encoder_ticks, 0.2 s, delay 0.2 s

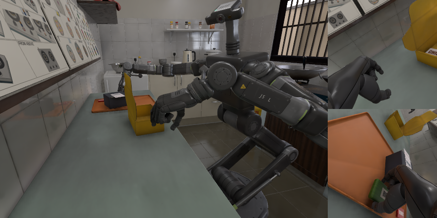R joints 79 63 -59 60 114 -82 -100, 566 -459 843, 32 -2 -95, 6 100 0, 38, tips 15 7 125, 15 77 126, 6 43 74, -10 40 66, -22 39 59. L joints 51 70 -22 114 81 -63 19, 516 299 945, 16 -27 -95, -93 28 -24, 28, tips 14 -17 124, 15 -77 125, 7 -44 74, -10 -41 66, -21 -39 60. Torso joints 183. Base. Camera 669 782 1169, -29 -90 -33, -95 31 -1
2945,2766,1374,2731,3346,1120,914,38,15,7,125,15,77,126,6,43,74,-10,40,66,-22,39,59,2625,2846,1796,3340,2965,1335,2266,28,14,-17,124,15,-77,125,7,-44,74,-10,-41,66,-21,-39,60,183,0,0,2048

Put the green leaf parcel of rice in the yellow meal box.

2980,2804,1397,2793,3344,1079,974,20,16,22,123,16,64,123,6,44,69,-10,40,61,-21,40,56,2625,2846,1796,3340,2965,1335,2266,28,15,-16,124,15,-76,125,7,-44,73,-10,-41,66,-21,-39,59,183,0,0,2048
